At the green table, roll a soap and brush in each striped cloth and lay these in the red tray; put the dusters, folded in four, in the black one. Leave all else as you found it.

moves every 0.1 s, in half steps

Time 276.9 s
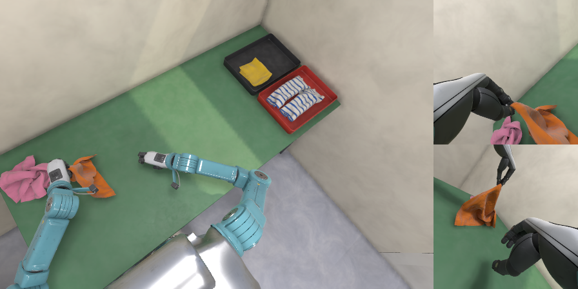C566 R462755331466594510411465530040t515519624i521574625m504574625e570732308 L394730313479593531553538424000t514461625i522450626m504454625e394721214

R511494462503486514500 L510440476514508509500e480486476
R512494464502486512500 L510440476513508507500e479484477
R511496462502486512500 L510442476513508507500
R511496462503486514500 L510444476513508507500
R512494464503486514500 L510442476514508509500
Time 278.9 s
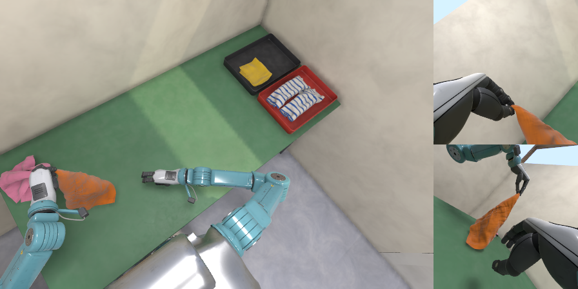C566 R467752311443582504418443506040t515519624i521574625m504574625e586724304 L399699302473579555535561429000t514461625i522450626m504454625e387714205

hold
hold
hold
hold
hold
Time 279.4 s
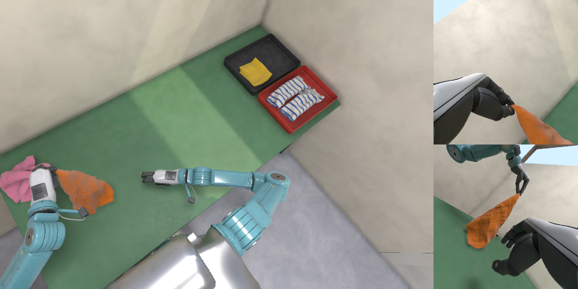C566 R467752311443582504418443506040t515519624i521574625m504574625e586724304 L399699302473579555535561429000t514461625i522450626m504454625e387714205

hold
hold
hold
hold
hold
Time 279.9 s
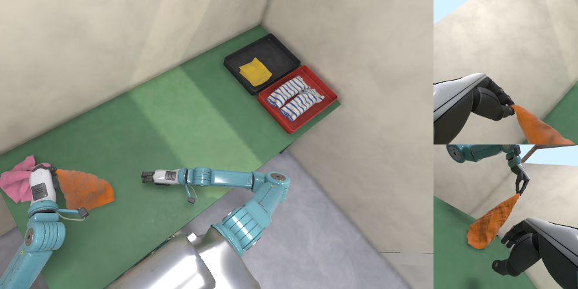C566 R467752311443582504418443506040t515519624i521574625m504574625e586724304 L399699302473579555535561429000t514461625i522450626m504454625e387714205

hold
hold
hold
hold
hold
